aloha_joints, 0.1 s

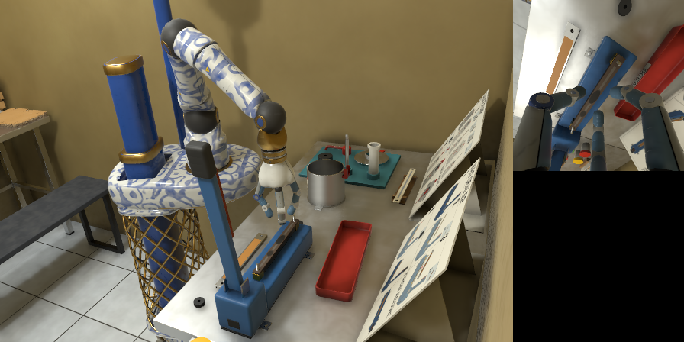R joints 86 31 43 105 -27 52 -11, 342 -364 938, 3 -5 -100, 94 -32 5, 41, tips 0 -30 146, 25 14 146, -24 14 146. Torso joints 513. Base. Camera 476 -1286 1533, -17 88 -45, 98 15 -10
[1.495, 0.533, 0.757, 1.829, -0.472, 0.904, -0.197, 0.29, 0.000, -0.030, 0.146, 0.025, 0.014, 0.146, -0.024, 0.014, 0.146, 0.513, 0.000, 0.000, 0.000]

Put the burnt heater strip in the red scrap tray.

[1.440, 0.595, 0.739, 1.745, -0.473, 0.979, -0.183, 0.33, 0.000, -0.031, 0.147, 0.027, 0.015, 0.147, -0.027, 0.015, 0.147, 0.513, 0.000, 0.000, 0.000]
